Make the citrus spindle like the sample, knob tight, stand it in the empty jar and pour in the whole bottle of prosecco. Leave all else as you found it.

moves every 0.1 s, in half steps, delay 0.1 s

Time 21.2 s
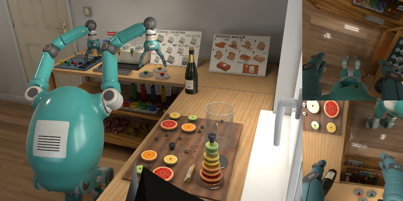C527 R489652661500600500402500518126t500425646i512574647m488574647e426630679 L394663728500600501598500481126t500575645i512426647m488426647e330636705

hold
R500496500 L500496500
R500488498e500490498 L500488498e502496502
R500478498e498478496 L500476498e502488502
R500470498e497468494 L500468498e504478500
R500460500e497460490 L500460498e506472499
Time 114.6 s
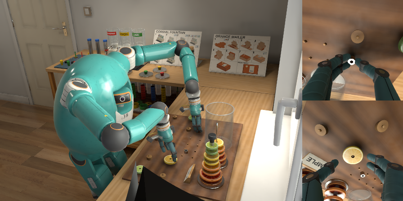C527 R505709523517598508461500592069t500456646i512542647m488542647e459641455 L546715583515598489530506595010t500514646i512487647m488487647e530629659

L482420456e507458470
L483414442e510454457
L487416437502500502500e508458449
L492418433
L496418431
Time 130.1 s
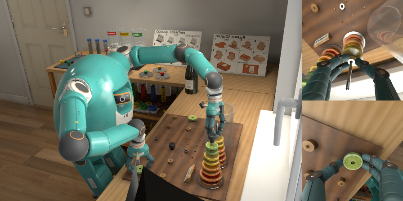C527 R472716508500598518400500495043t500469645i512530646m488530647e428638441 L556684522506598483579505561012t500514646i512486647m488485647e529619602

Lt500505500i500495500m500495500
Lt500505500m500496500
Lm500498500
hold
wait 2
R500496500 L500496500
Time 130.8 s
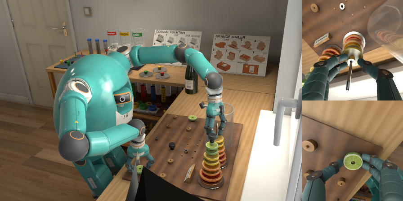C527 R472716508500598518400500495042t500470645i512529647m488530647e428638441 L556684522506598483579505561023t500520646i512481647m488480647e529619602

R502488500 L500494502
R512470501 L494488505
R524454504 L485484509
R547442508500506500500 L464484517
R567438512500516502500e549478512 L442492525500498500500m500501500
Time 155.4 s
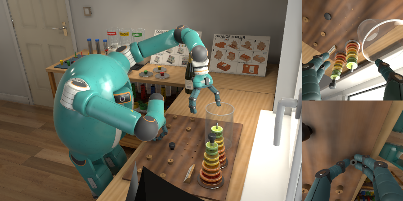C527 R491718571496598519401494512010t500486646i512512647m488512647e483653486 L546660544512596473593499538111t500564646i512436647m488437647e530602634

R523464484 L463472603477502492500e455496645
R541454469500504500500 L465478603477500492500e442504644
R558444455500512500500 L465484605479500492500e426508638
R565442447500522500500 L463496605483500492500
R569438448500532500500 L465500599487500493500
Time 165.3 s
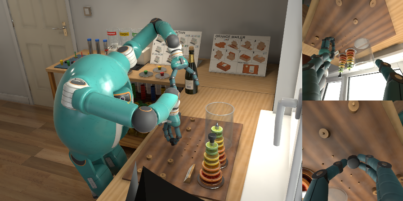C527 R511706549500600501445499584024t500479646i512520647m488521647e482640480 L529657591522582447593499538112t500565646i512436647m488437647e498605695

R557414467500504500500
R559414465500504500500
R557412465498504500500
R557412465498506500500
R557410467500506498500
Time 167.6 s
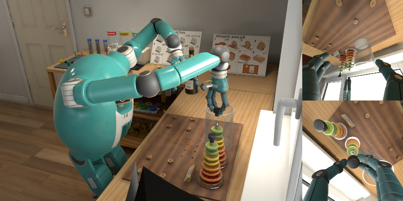C527 R556655522500600501453499588024t500479646i512520647m488521647e487612495 L529657591522582447593499538112t500565646i512436647m488437647e498605695

R500522498
R502532498
R502534498
R502530500
R500522500
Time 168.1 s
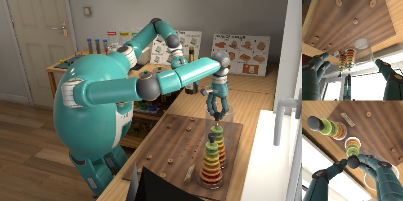C527 R556661522500600501453499588024t500479646i512520647m488521647e487615493 L529657591522582447593499538112t500565646i512436647m488437647e498605695

R500516500
R500512500
R500510500
R500506500
R500504502
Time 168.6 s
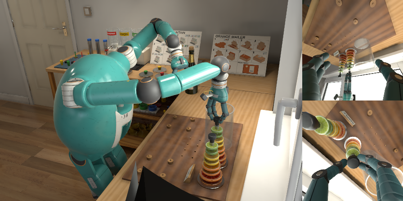C527 R556665522500600501453499588024t500479646i512520647m488521647e488617492 L529657591522582447593499538112t500565646i512436647m488437647e498605695

hold
hold
R500504500500536502500t500505499i500496499m500496499
R500504500500572502500t500507498i500495498m500495498
R500502500500586500500
R498502500500588500500
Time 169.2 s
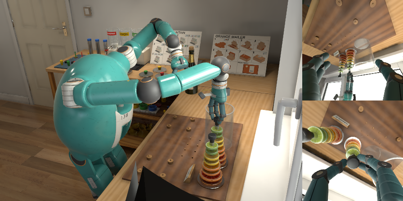C527 R556665522500600501485499599023t500479646i512519646m488520646e488617493 L529657591522582447593499538112t500565646i512436647m488437647e498605695

R498502500500588500500
R500502500500588502500t500505498i500497499m500496499
R500502500500588502500t500502500i500499500m500499500
R500502500498582500500t500499500i500501500m500501500
R500502500498552500500t500497500i500502500m500502500
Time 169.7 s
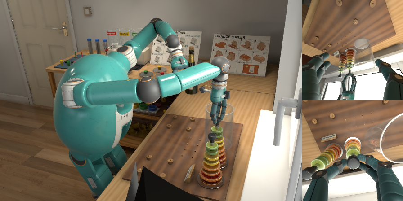C527 R556666522500600502561499579024t500479646i512519646m488521646e488617493 L529657591522582447593499538112t500565646i512436647m488437647e498605695

R500502500500520500500t500496500i500503500m500503500
Ri500503500m500503500
hold
R500500500500492500500i500502500m500501500
R500500500500454500500t500499500
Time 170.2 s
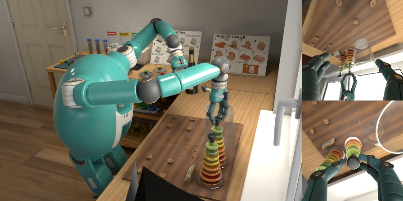C527 R556666522500600501572499569031t500475646i512523647m488524646e487617492 L529657591522582447593499538112t500565646i512436647m488437647e498605695

R500500500500412500500
R502500500500394500500i500501500
R502500500500390500500
R502500500502390500500
R502500500502390500500
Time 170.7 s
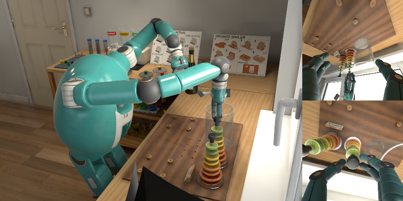C527 R556666522500600501497499600033t500474646i512524647m488524646e488617493 L529657591522582447593499538112t500565646i512436647m488437647e498605695

R500502500500388500500
R500502500500388500500
R502500500500390500500
R502500500500390500500
R500500502500390498500
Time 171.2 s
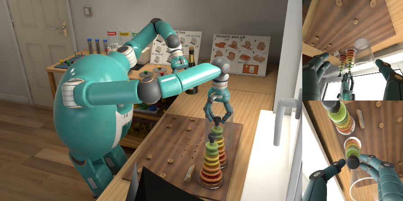C527 R556666522499600501413499549033t500474646i512524647m488524646e488618493 L529657591522582447593499538112t500565646i512436647m488437647e498605695

R500500502502390500500
R500500500502390500500
R500500502500388500500
R500500500500388498500
R500500502500390500500
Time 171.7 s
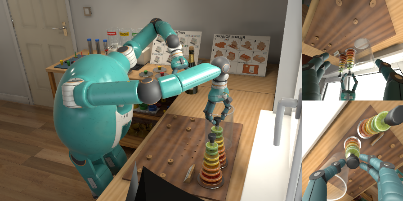C527 R556666522500600501414500450033t500474646i512524647m488524646e488618493 L529657591522582447593499538112t500565646i512436647m488437647e498605695

R500500500500390500500
R498500500500390500500
R498500500502390500500
R498500500502390500500
R498500500500390500500
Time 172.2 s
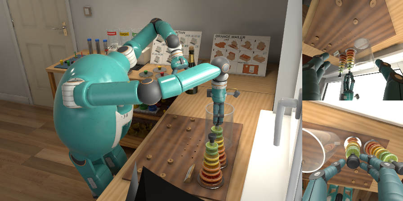C527 R556666522500600501498501400033t500474646i512524647m488524646e488619493 L529657591522582447593499538112t500565646i512436647m488437647e498605695

R500500500500388500500
R500500500502388500500
R498500500502390500500
R498500498500390500500
R500500498500390500500t500505500i500496500m500496500
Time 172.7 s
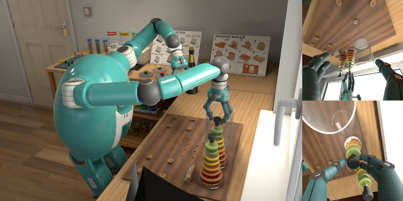C527 R556666522500600502585501447033t500474646i512524647m488524646e488619493 L529657591522582447593499538112t500565646i512436647m488437647e498605695

R500500500500390500500i500495500m500495500
R500500500500396500500t500506500i500495500
R500500498500434500500t500506500i500495500m500495500
R500500500502476500500t500502500i500499500m500499500
Rt500505498i500497499m500497499
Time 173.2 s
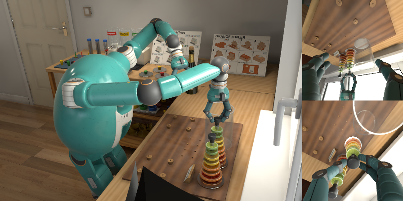C527 R556666522500600501597500525024t500479646i512521647m488521647e488619493 L529657591522582447593499538112t500565646i512436647m488437647e498605695

Rt500507497i500495498m500495498
R500502500500508500500
R500500500498546500500t500508497i500494498m500494498
R500500502498586500500
R500500502500606500500
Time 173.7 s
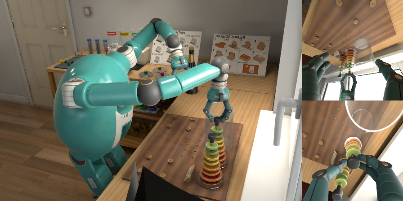C527 R556666522500600501600500502023t500480646i512520646m488520646e488619492 L529657591522582447593499538112t500565646i512436647m488437647e498605695

R500500502500610500500
R500500500500612500500
R500500500500612500500
R500500500500610500500
R500500500500610500500
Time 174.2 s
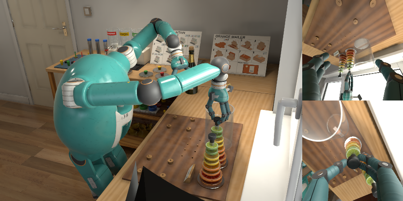C527 R556666523500600501554501416023t500480645i512520646m488520646e488619492 L529657591522582447593499538112t500565646i512436647m488437647e498605695

R502500500500612500500
R500500500500612502500
R500500500500610502500
R500500500498610500500
R500500500498612500500
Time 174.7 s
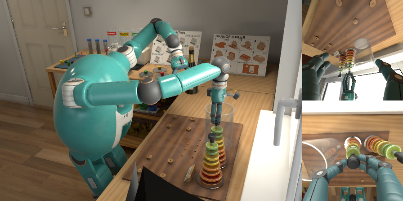C527 R556666522500600502455501411023t500480645i512520646m488520646e488618493 L529657591522582447593499538112t500565646i512436647m488437647e498605695

R500500498500612500500
R500500498500610500500
R500500500500610500500
R498500500500612500500
R498500500500612500500
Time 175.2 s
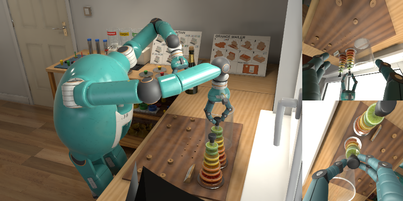C527 R556666522500600501400500493023t500480645i512520646m488520646e488618493 L529657591522582447593499538112t500565646i512436647m488437647e498605695

R498500500500610502500
R498500500500610502500
R498500500500610500500
R498500500500610500500e500506498
R498500500500612500500
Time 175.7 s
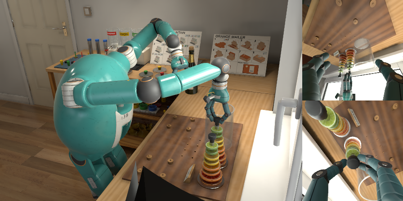C527 R556666522500600501442499582023t500480645i512519646m488520646e488617493 L529657591522582447593499538112t500565646i512436647m488437647e498605695

R498500500500612500500
R498500500500610502500
R498500502500610502500t500506498i500496499m500496499
R498500502498612500500t500502500i500499500m500498500
R498500500498604500500t500499500i500501500m500501500
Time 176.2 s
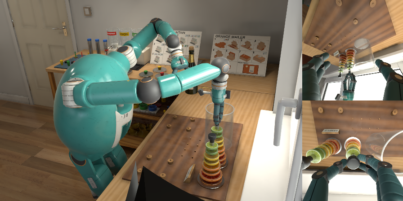C527 R556666522500600501541499591023t500480645i512520646m488520646e487617493 L529657591522582447593499538112t500565646i512436647m488437647e498604695

R500500500500564500500t500498500i500502500m500502500
R500502500500524500500t500497500i500504500m500503500
Rt500497500m500503500
hold
R500500500500492500500t500498500m500501500
